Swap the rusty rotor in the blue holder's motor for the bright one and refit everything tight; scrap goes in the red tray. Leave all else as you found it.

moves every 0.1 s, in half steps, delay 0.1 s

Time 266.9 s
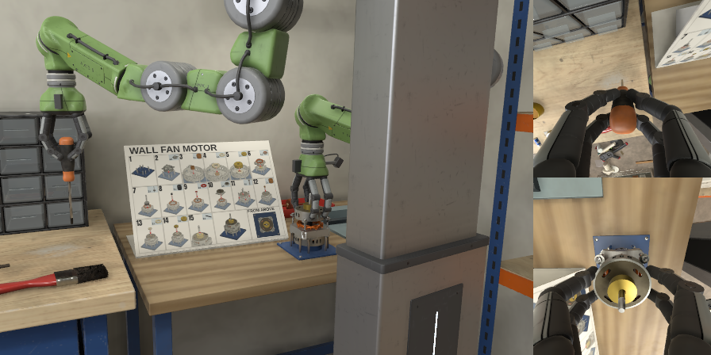C510 R532577552500600500541500409064t519460646i518540646m482541646r482459646e599527515 L389536518500600500598500518007t519513646i518489646m482490646r482512646e456498489

Ri502458487m502458488r502543486 Li502517492m502517492r502479490
Ri502458487m502458488r502543486 Li502517492m502517492r502479490
Ri502458487m502458488r502543486 Li502517492m502517492r502479490
Ri502458487m502458488r502543486 Li502517492m502517492r502479490
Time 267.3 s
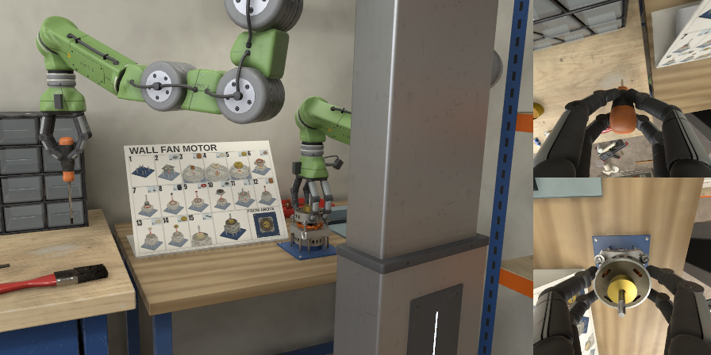C510 R532577552500600500541500409064t519460646i518540646m482541646r482459646e599527515 L389536518500600500598500518007t519513646i518489646m482490646r482512646e456498489

R503500499i502458487m502458488r502543486 Li502517492m502517492r502479490
R503504499i502458487m502458488r502543486 Li502517492m502517492r502479490
R502506501i502458487m502458488r502543486 Li502517492m502517492r502479490
R502510501500498500500i502458487m502458488r502543486 Li502517492m502517492r502479490
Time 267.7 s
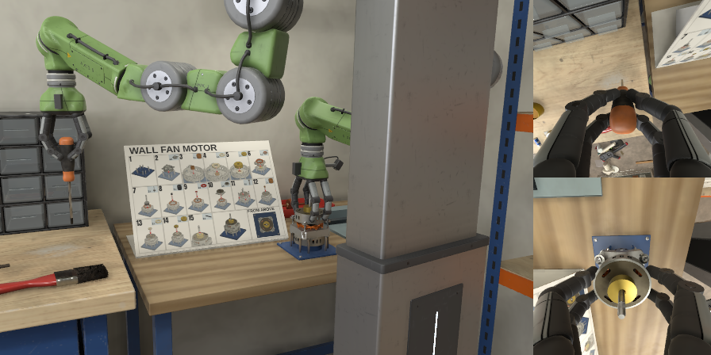C510 R532578552500600500541500409064t519460646i518540646m482541646r482459646e599527515 L389536518500600500598500518007t519513646i518489646m482490646r482512646e456498489

R503510499i502458487m502458488r502543486 Li502517492m502517492r502479490
R503508499i502458487m502458488r502543486 Li502517492m502517492r502479490
Ri502458487m502458488r502543486 Li502517492m502517492r502479490
Ri502458487m502458488r502543486 Li502517492m502517492r502479490
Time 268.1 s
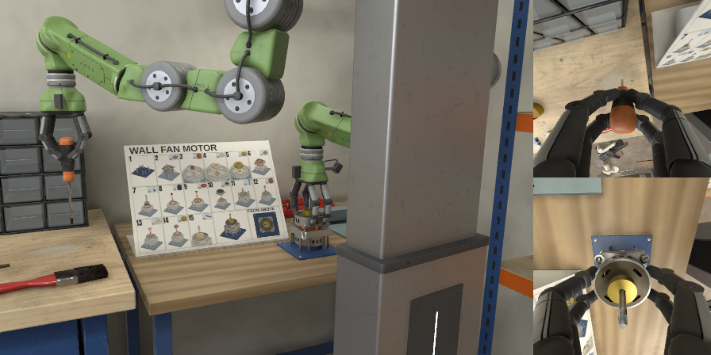C510 R531580552500600500542500409064t519460646i518540646m482541646r482459646e599528515 L389536518500600500598500518007t519513646i518489646m482490646r482512646e456498489

Ri502458487m502458488r502543486 Li502517492m502517492r502479490
Ri502458487m502458488r502543486 Li502517492m502517492r502479490
Ri502458487m502458488r502543486 Li502517492m502517492r502479490
R503500499i502458487m502458488r502543486 Li502517492m502517492r502479490
R503502499i502458487m502458488r502543486 Li502517492m502517492r502479490
R503504499i502458487m502458488r502543486 Li502517492m502517492r502479490
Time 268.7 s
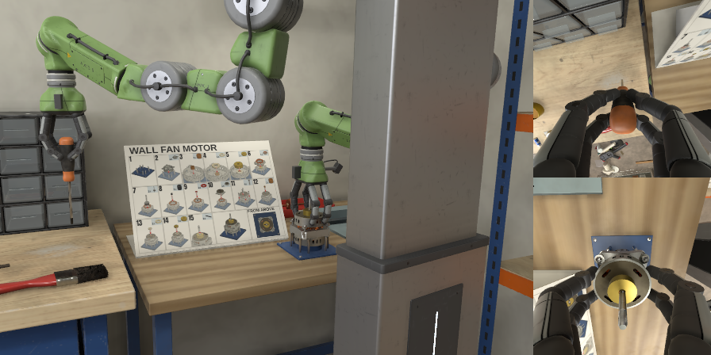C510 R532581552500600500542500409064t519460646i518540646m482541646r482459646e599528515 L389536518500600500598500518007t519513646i518489646m482490646r482512646e456498489

R504504497i502458487m502458488r502543486 Li502517492m502517492r502479490
R504504497i502458487m502458488r502543486 Li502517492m502517492r502479490
R503506499i502458487m502458488r502543486 Li502517492m502517492r502479490
R502504501i502458487m502458488r502543486 Li502517492m502517492r502479490
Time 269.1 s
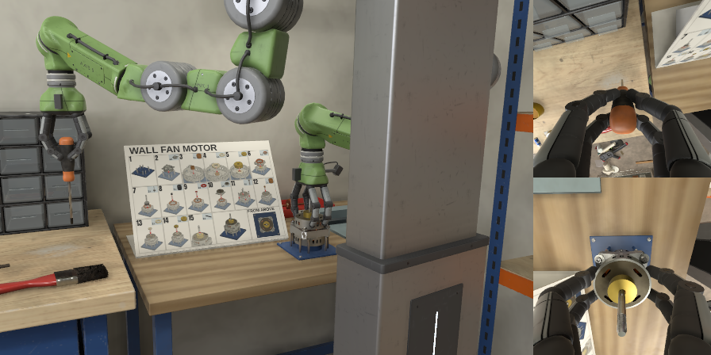C510 R532582552500600500542500409064t519460646i518540646m482541646r482459646e599528515 L389536518500600500598500518007t519513646i518489646m482490646r482512646e456498489

R503502499i502458487m502458488r502543486 Li502517492m502517492r502479490
Ri502458487m502458488r502543486 Li502517492m502517492r502479490
R503500499i502458487m503458488r502543486 Li502517492m502517492r502479490
Ri503458487m503458488r502543486 Li502517492m502517492r502479490
Ri503458487m503458488r502543486 Li502517492m502517492r502479490
Rt499526494i502462489m502461490r502539488 Li502517492m502517492r502479490
Rt499512498i501482497m501482497r501519497 Li502517492m502517492r502479490
Rt500499500i500500501m500500501r500500501 Li502517492m502517492r502479490
Rt500499500i500501500m500501500r500499500 Li502517492m502517492r502479490
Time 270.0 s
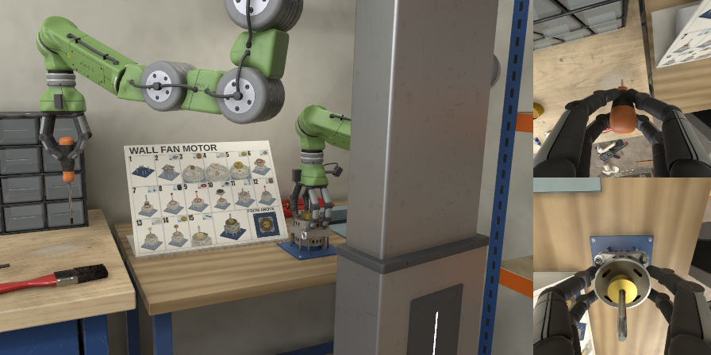C510 R532582552500600500542500409068t519459646i518542647m482543647r482458647e599528515 L389536518500600500598500518007t519513646i518489646m482490646r482512646e456498489

Rt500499500i500501500m500501500r500499500 Li502517492m502517492r502479490
R503502499t500498500i500501500m500501500r500499500 Li502517492m502517492r502479490
Rt500497500i500503500m500503500r500497500 Li502517492m502517492r502479490
Rt500490500i500509500m500509500r500491500 Li502518492m502517492r502479490
Rt499490500i500510500m500510500r500490500 Li502518492m502517492r502479490
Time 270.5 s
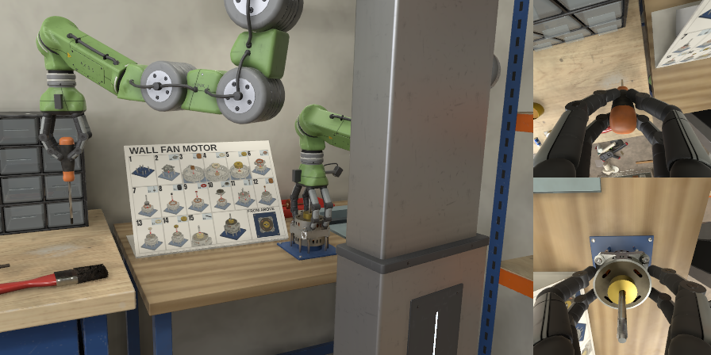C510 R532583552500600500542500409073t519456646i518545647m482546647r482455647e599529515 L389536518500600500598500518007t519513646i518489646m482490646r482512646e456498489

Ri500507500m500506500r500493500 Li502517492m502517492r502479490
Li502517492m502517492r502479490
Li502517492m502517492r502479490
Li502518492m502517492r502479490
Li502518492m502517492r502479490
Li502517491m502517492r502479489
Li502517491m502517492r502479489
Li502517492m502517492r502479490
Re500488500 Li502517492m502517492r502479490
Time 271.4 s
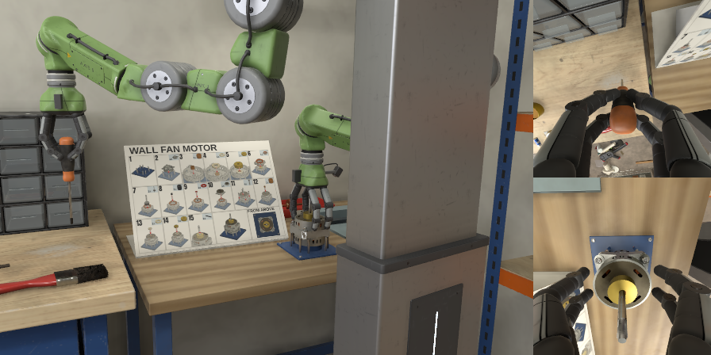C510 R532583552500600500542500409090t518447646i518553647m482553647r482447647e599529515 L389536518500600500598500518007t519513646i518489646m482490646r482512646e456498489

R503490499 Li502517492m502517492r502479490
R503478499 Li502517492m502517492r502479490
R492460494 Li502517492m502517492r502479490
R477442488500502500500 Li502517492m502517492r502479490
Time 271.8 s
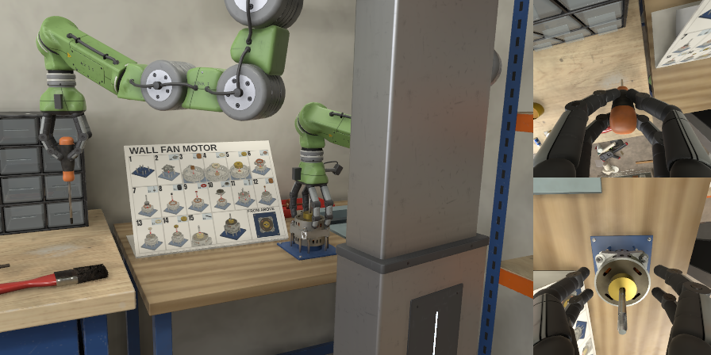C510 R532580552500600500542500409090t518447646i518553647m482553647r482447647e598526516 L389536518500600500598500518007t519513646i518489646m482490646r482512646e456497489

R462436482 Li502517492m502517492r502479490
R449442476 Li502517492m502517492r502479490
R456456477 Li502517492m502517492r502479490
R470472484 Li502517492m502517492r502479490
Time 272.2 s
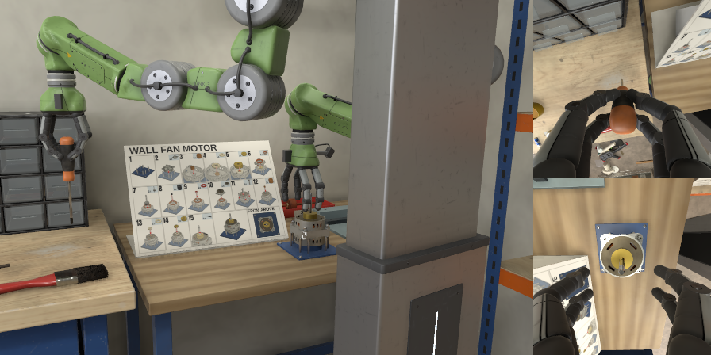C510 R522567548500600500541500409091t518447646i518553647m482553647r482447647e592521520 L389536518500600500598500518007t519513646i518489646m482490646r482512646e456497489

R487486491 Li502517492m502517492r502479490
R497494496 Li502517492m502517492r502479490
Li502517492m502517492r502479490
Li502517492m502517492r502479490
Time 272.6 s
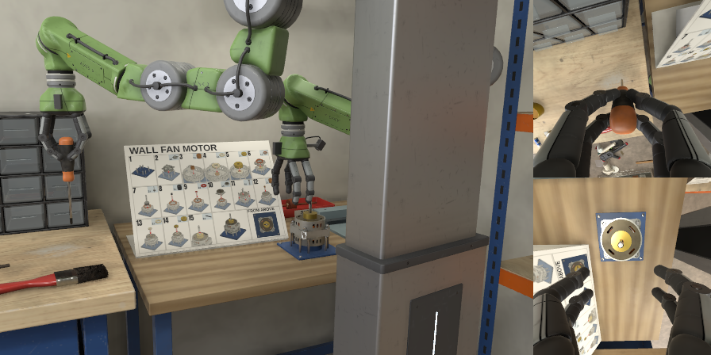C510 R519564546500600500541500409091t518447646i518553647m482553647r482447647e590520521 L389536518500600500598500518007t519513646i518489646m482490646r482512646e457497489

Li502517492m502517492r502479490
Li502517492m502517492r502479490
Li502517492m502517492r502479490 B499500500
Li502517492m502517492r502479490 B491503500
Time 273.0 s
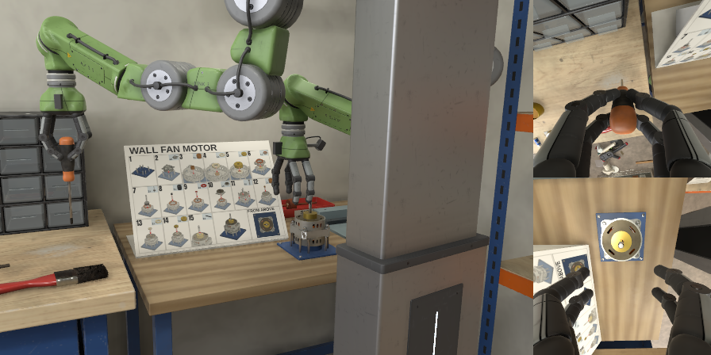C510 R519564546500600500541500409091t518447646i518553647m482553647r482447647e590520521 L389536518500600500598500518007t519513646i518489646m482490646r482512646e457497489

Li502517492m502517492r502479490 B478507500
Li502517492m502517492r502479490 B465511499
Li502517492m502517492r502479490 B454514499
Li502517492m502517492r502479490 B446516500
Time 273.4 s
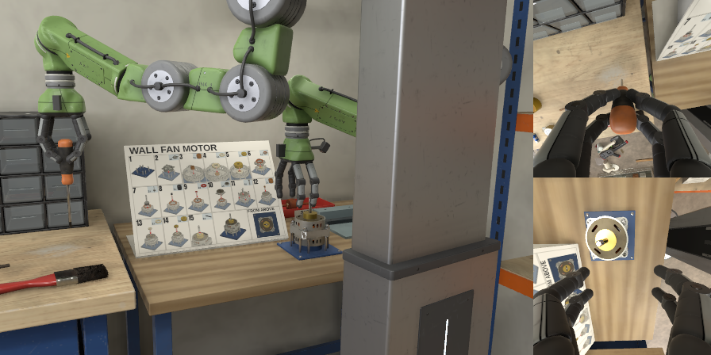C510 R523565534500600499541499409091t518447646i518553647m482553647r482447647e594520507 L393536506500600500598500518007t519513646i518489646m482490646r482512646e461497475

Li502517492m502517492r502479490 B441517500
Li502517492m502517492r502479490 B440518499
Li502517492m502517492r502479490 B443517499
Li502517492m502517492r502479490 B451515499
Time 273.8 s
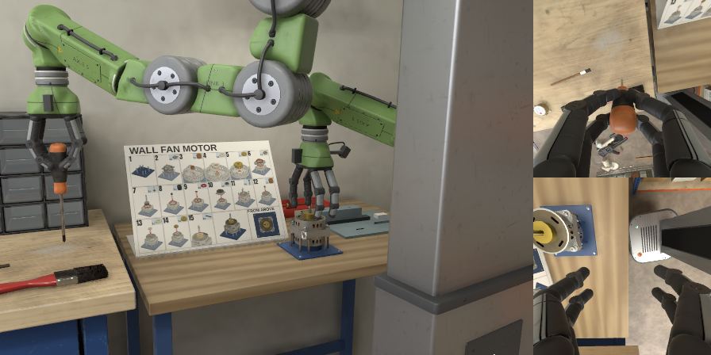C510 R531564506500600500541500409091t518447646i518553647m482553647r482447647e601520482 L400536478500600501598500518007t519513646i518489646m482490646r482512646e467497450

Li502517492m502517492r502479490 B460512500
Li502517492m502517492r502479490 B471509500
Li502517492m502517492r502479490 B484505500
Li502517492m502517492r502479490
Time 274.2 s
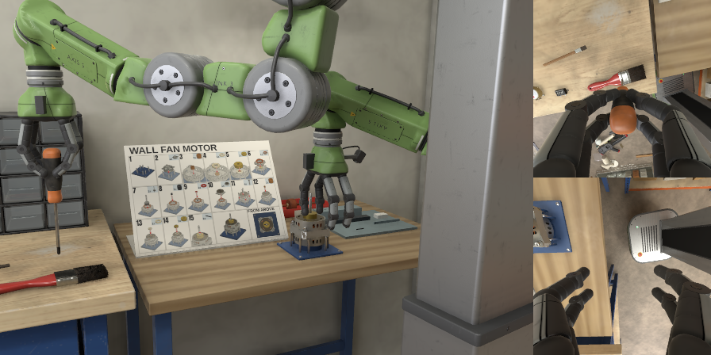C510 R534564493500600500541500409091t518447646i518553647m482553647r482447647e604520469 L404536465500600501598500518007t519513646i518489646m482490646r482512646e471497437

Li502517492m502517492r502479490
Li502517492m502517492r502479490
Li502517492m502517492r502479490
Li502517492m502517492r502479490
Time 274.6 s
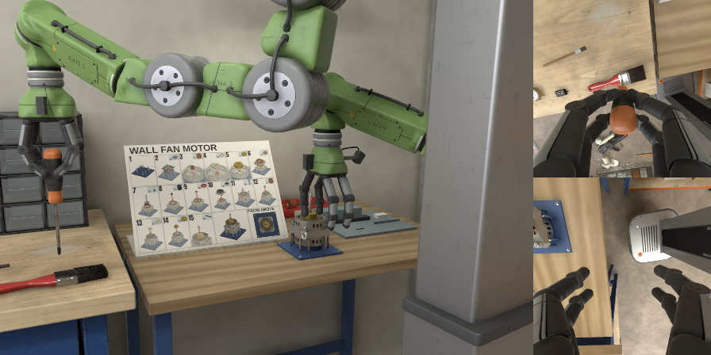C510 R534565495500600499541499409091t518447646i518553647m482553647r482447647e604520469 L403536468500600500598500518007t519513646i518489646m482490646r482512646e471497438

Li502517492m502517492r502479490
Li502517492m502517492r502479490
Li502517492m502517492r502479490
Li502517492m502517492r502479490
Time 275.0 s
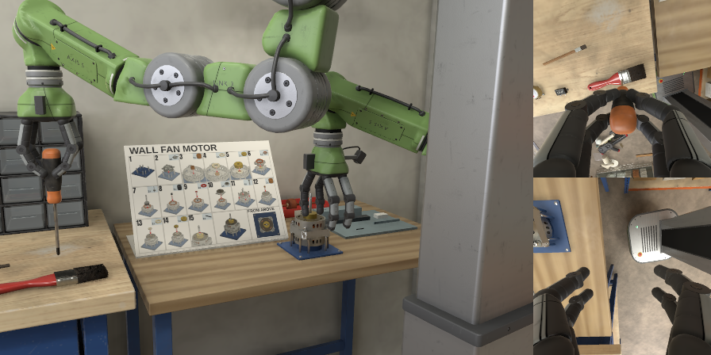C510 R534564494500600500541500409091t518447646i518553647m482553647r482447647e604520469 L404536466500600500598500518007t519513646i518489646m482490646r482512646e471497437

Li502517492m502517492r502479490
R504500506500502500500 L504498506500502500500i502517492m502517492r502479490
R504496513500506500500 L509496514500504500500i502517492m502517492r502479490
R506494532500514500500 L519496530500510500500i502517492m502517492r502479490
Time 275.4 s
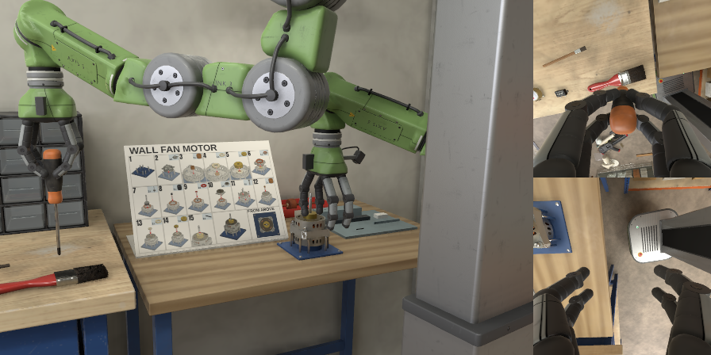C510 R534564496500600500539499408091t518447646i518553647m482553647r482447647e604520469 L404536468501600500599499516007t519513646i518489646m482490646r482512646e471497438

R507492557500522500500 L525496551500518500500i502517492m502517492r502479490
R513490581502530501500 L534498574500524500500i502517492m502517492r502479490
R520488598502536501500 L541498591502528501500i502517492m502517492r502479490
R529488605500540500500 L551498598502530501500i502517492m502517492r502479490
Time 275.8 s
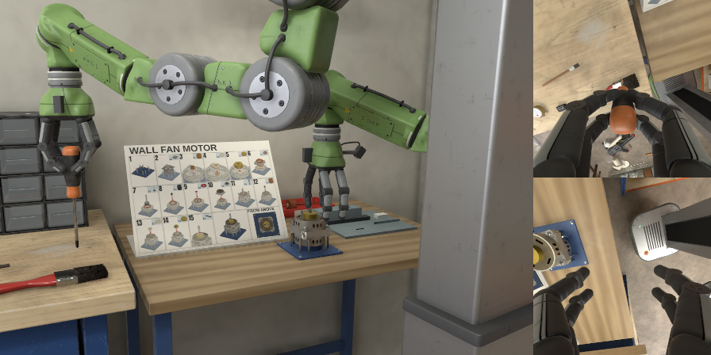C510 R536562512500600499519499402091t518447646i518553647m482553647r482447647e599519471 L410536483500600500600500500007t519513646i518489646m482490646r482512646e473497444

R539486608500540500500 L557498594500530500500i502517492m502517492r502479490
R548486603503540499500 L562498590500532500500i502517492m502517492r502479490
R555486598503538499500 L565496587502532501500i502517492m502517492r502479490e522494540
R564488594503538499500 L570496583502530501500i502517492m502517492r502479490e525494540
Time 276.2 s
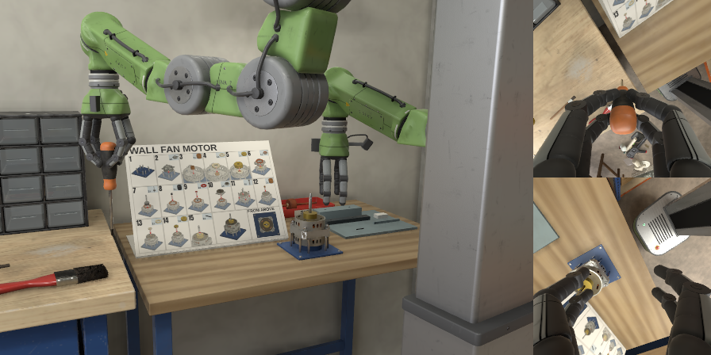C510 R545560534500600499490499401091t518447646i518553647m482553647r482447647e593516478 L422536503500600500597500476007t519513646i518489646m482490646r482512646e477497453

R572488591503538499500 L573498580500530500500i502517492m502517492r502479490e525496540
R578488585503536499500 L577498578500530500500i502517492m502517492r502479490e525498540
R582488580503536499500 L580498577503530499500i502517492m502517492r502479490e527496539
R588488574503534499500 L583498571503530499500i502517492m502517492r502479490e529496535
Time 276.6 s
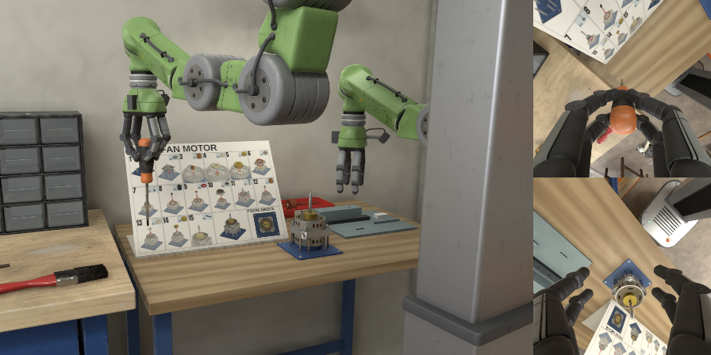C510 R561558553500600499463499407091t518447646i518553647m482553647r482447647e592515486 L439536520500600500589500455007t519513646i518489646m482490646r482512646e483496461

R593488568503534499500 L587496567501530498500i502517492m502517492r502479490e531496536
R599488562503534499500 L590498562500530500500i502517492m502517492r502479490e534496535
R602488555503534499500 L592498558502530501500i502517492m502517492r502479490e535496533
R604488547501534498500 L594498553503530499500i502517492m502517492r502479490e536496530
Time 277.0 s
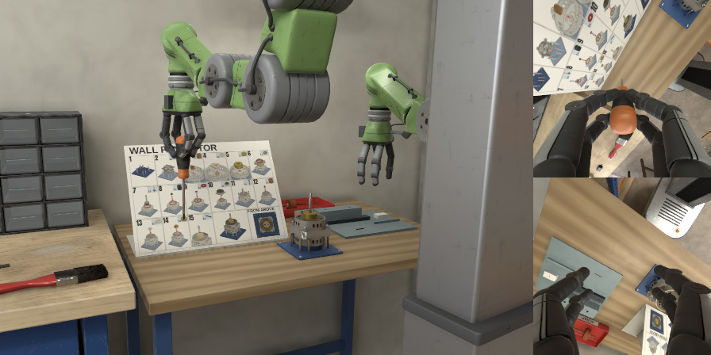C510 R582555567499600500441499419091t518447646i518553647m482553647r482447647e595513494 L457536535499600500577500436007t519513646i518489646m482490646r482512646e491495468

R605490540501532498500 L596498549501530498500i502517492m502517492r502479490e537494528
R609488533501532498500 L596498545501530498500i502517492m502517492r502479490
R612488528501532498500 L599500539500530500500i502517492m502517492r502479490
R606490521501528498500 L601498536500528500500i502517492m502517492r502479490
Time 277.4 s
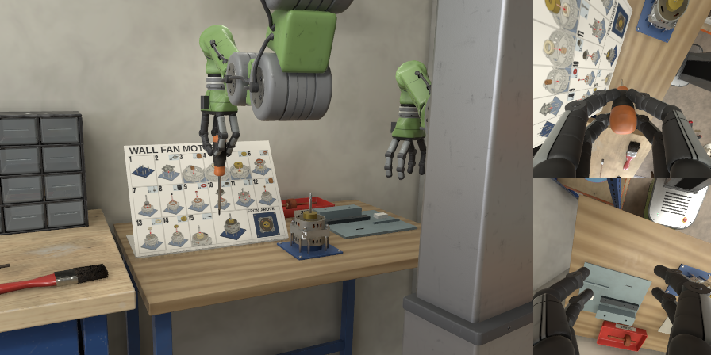C510 R605553575499600499423499436091t518447646i518553647m482553647r482447647e601511501 L478537545500600500561500421007t519513646i518489646m482490646r482512646e500494474

R595490513501524498500 L603498532501528498500i502517492m502517492r502479490
R574492504503520499500 L597498525501528498500i502517492m502517492r502479490
R549494500503514499500 L585498519503524499500i502517492m502517492r502479490
R526496498501508498500 L564498510503518499500i502517492m502517492r502479490
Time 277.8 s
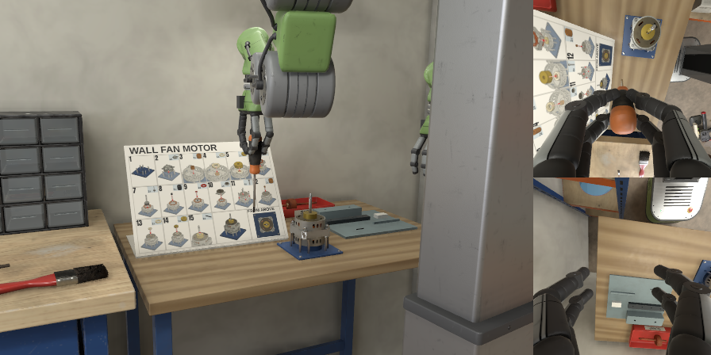C510 R622552578499600500415499448091t518447646i518553647m482553647r482447647e607509504 L499537552499600500544500410007t519513646i518489646m482490646r482512646e509494478

Re502502505 L543498504501512498500i502517492m502517492r502479490e519490507
L522496500i502517492m502517492r502479490
L507496499500502500500i502517492m502517492r502479490
Li502517492m502517492r502479490
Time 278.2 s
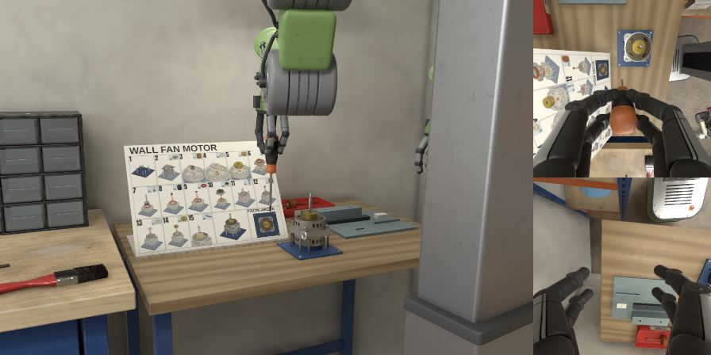C510 R623552578500600500414500449091t518447646i518553647m482553647r482447647e607509505 L506536553500600500539500408007t519513646i518489646m482490646r482512646e511493478

Li502517492m502517492r502479490
Li502517492m502517492r502479490
Li502517492m502517492r502479490
L498498495i502517492m502517492r502479490
R496496494 L495500493i502517492m502517492r502479490
Li502517492m502517492r502479490
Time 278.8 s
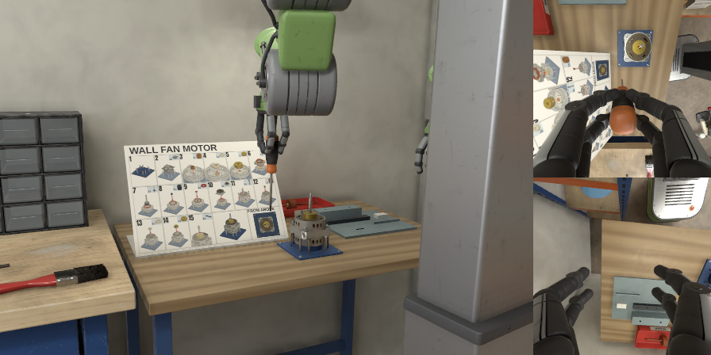C510 R623552578500600500414500449091t518447646i518553647m482553647r482447647e607509504 L506536553500600500539500408007t519513646i518489646m482490646r482512646e511493478

Li502517492m502517492r502479490
Li502517492m502517492r502479490
Li502517492m502517492r502479490
Li502517492m502517492r502479490
R504498493 L508498497500502500500i502517492m502517492r502479490
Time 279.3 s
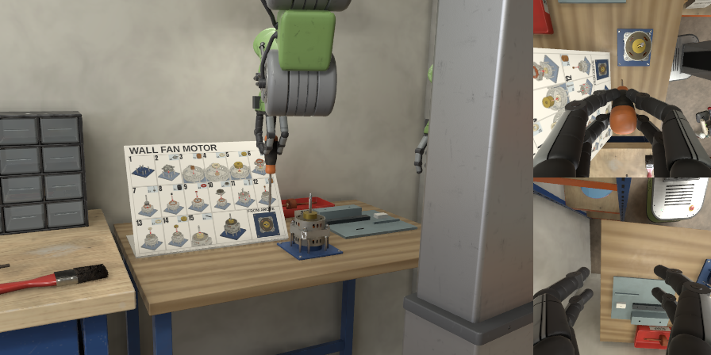C510 R623552577500600500414500449091t518447646i518553647m482553647r482447647e607509504 L505537553500600500539500408007t519513646i518489646m482490646r482512646e511493478

R508498488500502500500 L518500500500504500500i502517492m502517492r502479490
R512496486500504500500 L537504503500508500500i502517492m502517492r502479490
R512496486500504500500 L554506508501512498500i502517492m502517492r502479490
R507498490 L561508509501512498500i502517492m502517492r502479490
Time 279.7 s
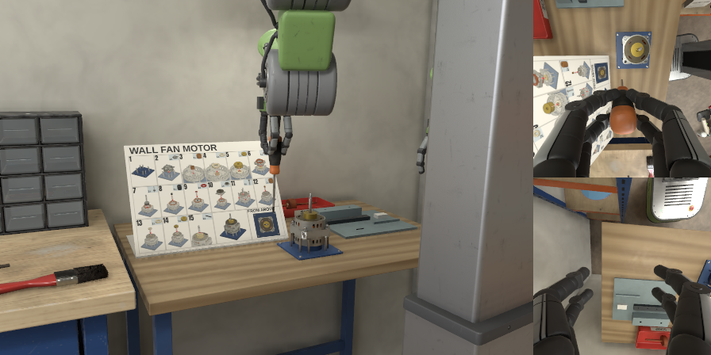C510 R624552576500600500413500450091t518447646i518553647m482553647r482447647e607509503 L511538554500600499535500406007t519513646i518489646m482490646r482512646e514493479

R505500496 L554508508500510500500i502517492m502517492r502479490
L534510504502508501500i502517492m502517492r502479490
L513512500i502517492m502517492r502479490
L502510496i502517492m502517492r502479490
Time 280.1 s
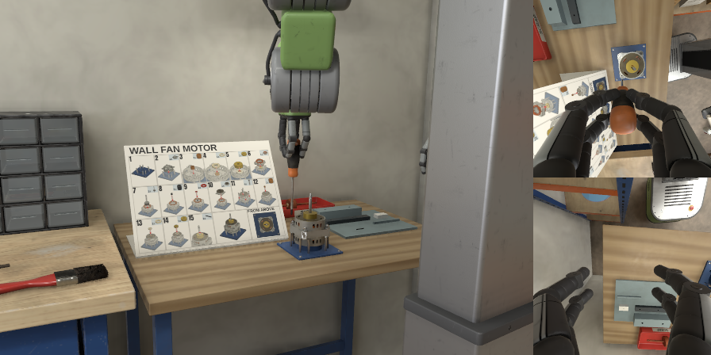C510 R626552575500600500413499451091t518447646i518553647m482553647r482447647e608510503 L521540556500600500528500404007t519513646i518489646m482490646r482512646e518495480

Li502517492m502517492r502479490
Li502517492m502517492r502479490
Li502517492m502517492r502479490
Li502517492m502517492r502479490
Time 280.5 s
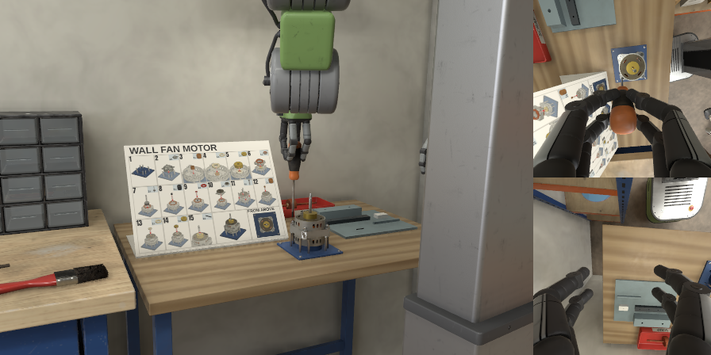C510 R625552575500600500413500451091t518447646i518553647m482553647r482447647e608510503 L520541556500600500528500404007t519513646i518489646m482490646r482512646e518495480

R499498497 Li502517492m502517492r502479489
L500500496i502517492m502517492r502479489
L499506493i502517492m502517492r502479490
L499510493i502517492m502517492r502479490
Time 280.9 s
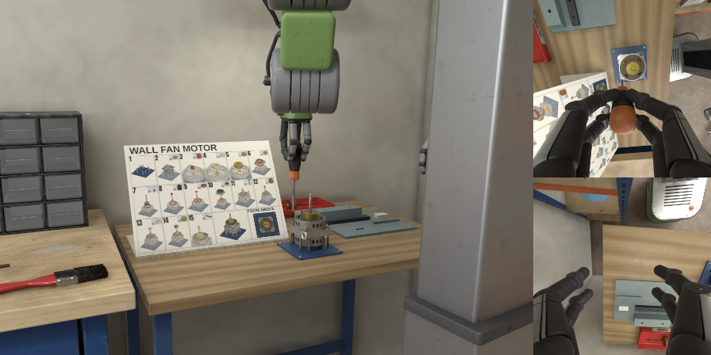C510 R625552575500600500413499451091t518447646i518553647m482553647r482447647e608509503 L521541556500600500528500404007t519513646i518489646m482490646r482512646e518496480

L499510493i502517492m502517492r502479490
L500508496i502517492m502517492r502479490
L499508497i502517492m502517492r502479489
L499506497500512500500i502517492m502517492r502479489
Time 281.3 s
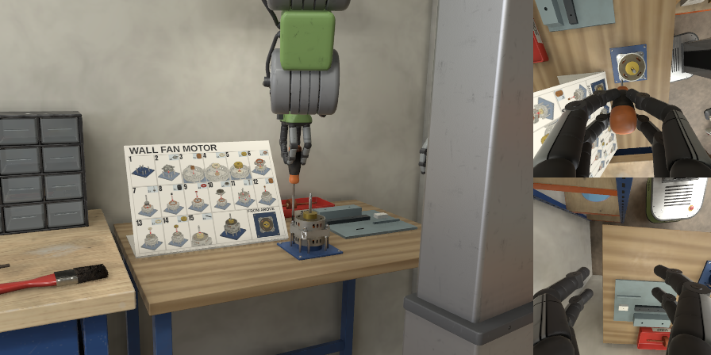C510 R625552575500600500413500451091t518447646i518553647m482553647r482447647e607509503 L521544556500600500528500404007t519513646i518489646m482490646r482512646e518497480

L499506497500542500500i502517492m502517492r502479489
L499506497500568500500i502517492m502517492r502479490
L497506496498578499500i502517492m502517492r502479490
L498506495498580499500i502517492m502517492r502479490
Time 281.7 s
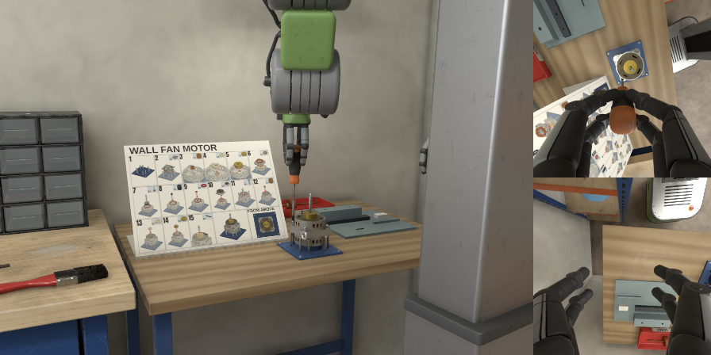C510 R625552575500600500413500451091t518447646i518553647m482553647r482447647e607509503 L521544556500600501494501400007t519512646i518489646m482490646r482512645e518495480

L498506495500578500500i502517492m502517492r502479490
L498506495500580500500i502517492m502517492r502479490
L498506495500580500500i502517492m502517492r502479490
L498506495500580500500i502517492m502517492r502479490
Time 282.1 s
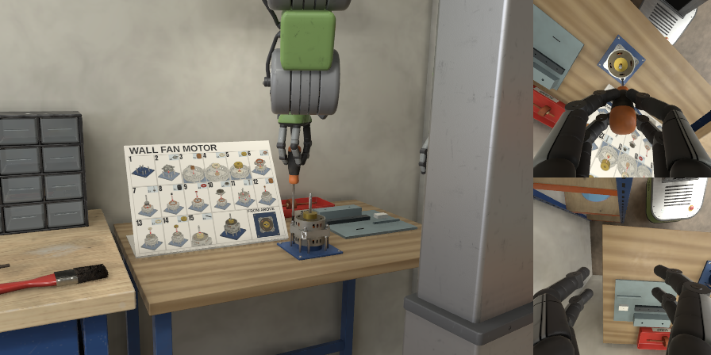C510 R625552575500600500413499451091t518447646i518553647m482553647r482447647e608509503 L521544556500600500440500420007t519512646i518489646m482490646r482512645e518493479

L498506495500580500500i502517492m502517492r502479490
L498504495500580500500i502517492m502517492r502479490
L497504496499580502500i502517492m502517492r502479490
L499504497499568502500i502517492m502517492r502479490
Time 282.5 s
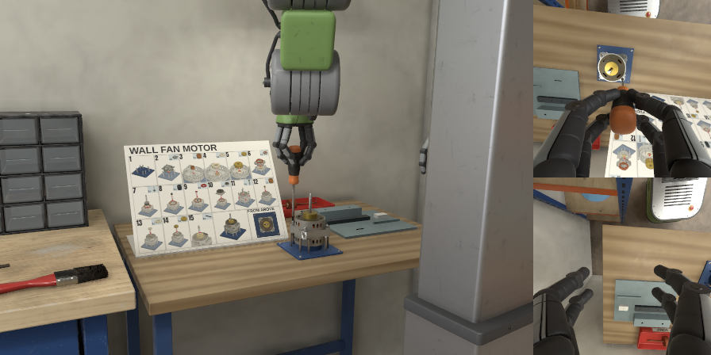C510 R625552575500600500413499451091t518447646i518553647m482553647r482447647e608509503 L520544556500600500406500466007t519512646i518489646m482490646r482512646e518491479

L500504496500538500500i502517492m502517492r502479490
Li502517492m502517492r502479490
Li502517492m502517492r502479490
Li502517492m502517492r502479490
